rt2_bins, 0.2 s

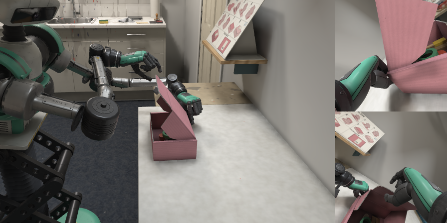R 500 72 1067, 65 -2 -76, 76 -2 65, 21, tips 15 22 124, 15 72 125, 6 43 74, -10 40 66, -22 39 60. L 662 93 844, 21 -47 -86, -35 78 -52, 0, tips 14 -38 125, 17 -50 125, 6 -43 74, -10 -40 65, -21 -39 59. Base. Camera 431 -976 1415, 10 89 -43, 99 -11 1

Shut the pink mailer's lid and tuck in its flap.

0 139 127 115 128 128 128 200 128 128 128 128 128 128 128 128 128 128 128 128 128 128 128 127 128 128 128 128 128 255 128 128 128 128 128 128 128 128 128 128 128 128 128 128 128 128 128 128
